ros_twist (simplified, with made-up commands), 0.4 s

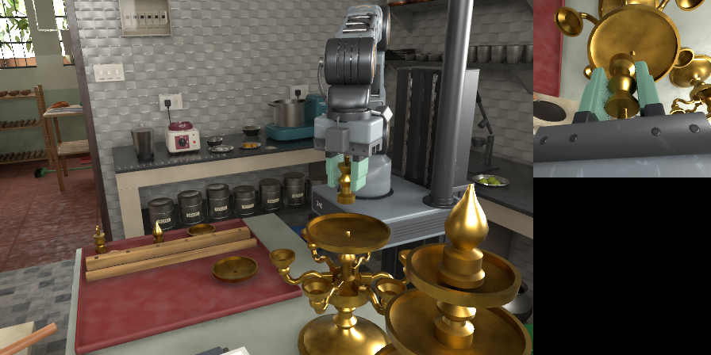R 370 388 312, 0 -1 -100, -53 84 0, 29. Base. Camera 727 946 528, -34 -89 -31, -93 37 -3

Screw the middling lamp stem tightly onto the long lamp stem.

twist: {linear: {x: 0.000, y: 0.028, z: -0.046}, angular: {x: -0.01, y: 0.00, z: 0.03}}
gripper: {position: 0.000}
cmd_vel: {linear: {x: 0.000, y: 0.000}, angular: {z: 0.000}}
